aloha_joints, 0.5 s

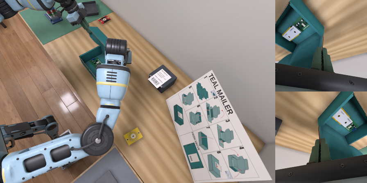R joints 110 21 -64 74 78 -85 -6, 652 -75 180, 23 34 -91, -82 58 1, 2. L joints 114 42 -72 84 88 -80 -8, 639 214 181, 27 -32 -91, 76 65 0, 2. Torso joints 367. Base. Camera 428 -472 769, 30 33 -89, 79 -60 5
[1.990, 0.730, -1.252, 1.468, 1.531, -1.388, -0.141, 0.02, 1.929, 0.368, -1.120, 1.296, 1.359, -1.478, -0.096, 0.02, 0.367, 0.000, 0.000, 0.000]

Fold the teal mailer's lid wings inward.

[2.040, 0.649, -1.339, 1.665, 1.214, -1.518, 0.887, 0.00, 1.967, 0.273, -1.229, 1.441, 1.074, -1.611, 0.883, 0.00, 0.368, 0.000, 0.000, 0.000]
